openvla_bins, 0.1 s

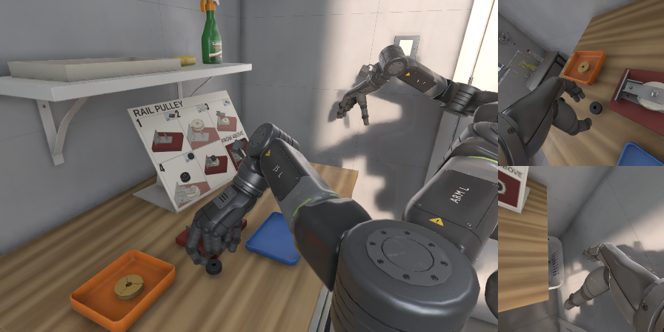R 364 -168 1006, 0 92 39, -52 -33 79, 96, tips 15 -12 123, 21 106 124, 4 106 125, -13 107 122, -28 104 102. L -60 161 540, -1 92 39, 89 -17 43, 45, tips 15 -17 124, 23 -77 125, 6 -77 125, -10 -40 66, -22 -39 59. Base. Camera 419, 0 -92 -39

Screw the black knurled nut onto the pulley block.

128 128 128 128 128 128 255 128 128 128 128 128 128 128 128 128 128 128 128 128 128 128 125 134 135 128 128 128 119 128 128 128 128 128 128 128 128 128 128 128 128 128 128 128 128 128 128
